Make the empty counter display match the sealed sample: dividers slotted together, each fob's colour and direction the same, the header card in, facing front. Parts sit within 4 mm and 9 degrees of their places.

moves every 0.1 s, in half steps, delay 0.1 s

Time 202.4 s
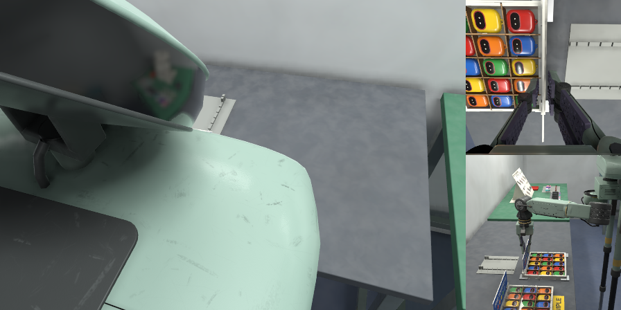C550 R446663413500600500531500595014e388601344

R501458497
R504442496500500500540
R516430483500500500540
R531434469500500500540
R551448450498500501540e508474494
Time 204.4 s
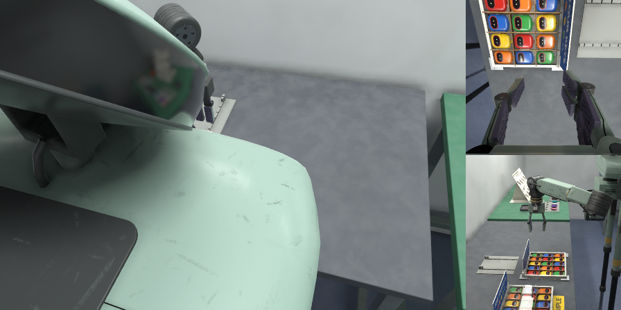C550 R465643393500600500531500595060e391592343

done
